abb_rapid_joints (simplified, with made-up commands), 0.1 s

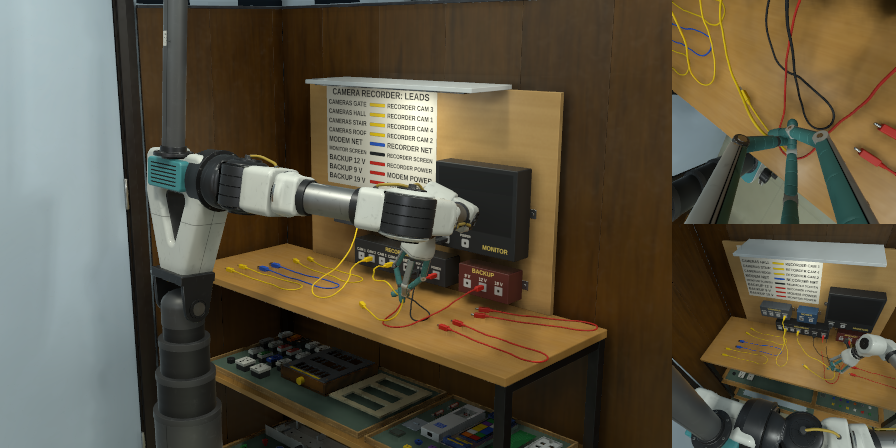R joints 84 79 -92 105 -73 67 -66, 462 -271 59, 4 42 -91, -7 -91 -42, 25, tips 0 14 194, -8 -16 192, 24 0 189. Torso joints 304. Base. Camera -1025 -1635 717, 66 71 -23, 73 -68 -1
MoveAbsJ [84.1,78.6,-92.0,105.1,-72.7,67.0,-65.5], v10, fine, tool0;
g_MoveTo 24.8;
Set_thumb [0.0,13.8,193.7];
Set_index [-7.9,-16.4,192.1];
Set_middle [24.4,-0.2,188.9];
Set_torso [303.8];
Set_base [0.0,0.0,0.0];

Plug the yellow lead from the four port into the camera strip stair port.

MoveAbsJ [83.6,78.8,-92.2,104.9,-72.9,66.5,-66.0], v50, fine, tool0;
g_MoveTo 46.7;
Set_thumb [0.0,24.8,188.0];
Set_index [-27.8,-15.9,181.6];
Set_middle [27.5,-16.3,183.1];
Set_base [-0.1,0.0,0.0];
